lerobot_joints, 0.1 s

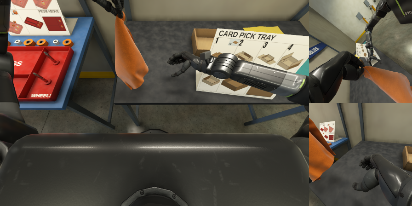R joints 61 61 -81 120 49 -23 76, 431 -86 133, -5 71 -70, 98 17 11, 60, tips 15 9 124, 21 84 126, 4 84 125, -13 84 122, -27 87 109. L joints 79 44 -43 99 118 -82 -42, 420 110 383, 12 -33 -93, 16 94 -31, 0, tips 18 -48 121, 21 -60 127, 4 -51 123, -13 -49 121, -27 -51 110. Torso joints 325. Base. Head 0 66. Camera 60 0 572, 39 0 -92, 0 -100 0
{"right_j1.pos": 60.9, "right_j2.pos": 60.7, "right_j3.pos": -81.2, "right_j4.pos": 119.5, "right_j5.pos": 49.1, "right_j6.pos": -23.0, "right_j7.pos": 76.3, "right_grip.pos": 62, "right_thumb_x.pos": 15.0, "right_thumb_y.pos": 9.1, "right_thumb_z.pos": 124.4, "right_index_x.pos": 21.0, "right_index_y.pos": 84.1, "right_index_z.pos": 125.6, "right_middle_x.pos": 4.0, "right_middle_y.pos": 84.2, "right_middle_z.pos": 125.2, "right_ring_x.pos": -12.7, "right_ring_y.pos": 84.3, "right_ring_z.pos": 122.0, "right_little_x.pos": -27.2, "right_little_y.pos": 87.2, "right_little_z.pos": 109.2, "left_j1.pos": 78.7, "left_j2.pos": 43.7, "left_j3.pos": -43.0, "left_j4.pos": 99.0, "left_j5.pos": 118.3, "left_j6.pos": -81.7, "left_j7.pos": -42.1, "left_grip.pos": 0, "left_thumb_x.pos": 17.7, "left_thumb_y.pos": -48.0, "left_thumb_z.pos": 121.4, "left_index_x.pos": 21.5, "left_index_y.pos": -59.8, "left_index_z.pos": 126.8, "left_middle_x.pos": 3.8, "left_middle_y.pos": -50.5, "left_middle_z.pos": 123.4, "left_ring_x.pos": -12.5, "left_ring_y.pos": -48.6, "left_ring_z.pos": 121.5, "left_little_x.pos": -27.2, "left_little_y.pos": -51.2, "left_little_z.pos": 109.5, "t1.pos": 324.9, "forward.pos": 0.0, "left.pos": 0.0, "turn_left.pos": 0.0, "pan.pos": 0.0, "tilt.pos": 66.0}

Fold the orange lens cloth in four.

{"right_j1.pos": 60.9, "right_j2.pos": 60.7, "right_j3.pos": -81.2, "right_j4.pos": 119.5, "right_j5.pos": 49.1, "right_j6.pos": -23.0, "right_j7.pos": 76.3, "right_grip.pos": 63, "right_thumb_x.pos": 15.0, "right_thumb_y.pos": 9.1, "right_thumb_z.pos": 124.4, "right_index_x.pos": 21.0, "right_index_y.pos": 84.5, "right_index_z.pos": 125.6, "right_middle_x.pos": 4.1, "right_middle_y.pos": 84.2, "right_middle_z.pos": 125.2, "right_ring_x.pos": -12.7, "right_ring_y.pos": 84.5, "right_ring_z.pos": 122.0, "right_little_x.pos": -27.2, "right_little_y.pos": 87.1, "right_little_z.pos": 109.2, "left_j1.pos": 78.7, "left_j2.pos": 43.7, "left_j3.pos": -43.1, "left_j4.pos": 99.0, "left_j5.pos": 118.3, "left_j6.pos": -81.7, "left_j7.pos": -42.1, "left_grip.pos": 0, "left_thumb_x.pos": 21.3, "left_thumb_y.pos": -78.8, "left_thumb_z.pos": 100.8, "left_index_x.pos": 18.9, "left_index_y.pos": -32.0, "left_index_z.pos": 114.2, "left_middle_x.pos": 5.0, "left_middle_y.pos": -44.1, "left_middle_z.pos": 119.4, "left_ring_x.pos": -12.5, "left_ring_y.pos": -48.5, "left_ring_z.pos": 121.5, "left_little_x.pos": -27.0, "left_little_y.pos": -51.2, "left_little_z.pos": 109.5, "t1.pos": 324.9, "forward.pos": 0.0, "left.pos": 0.0, "turn_left.pos": 0.0, "pan.pos": 0.1, "tilt.pos": 66.0}
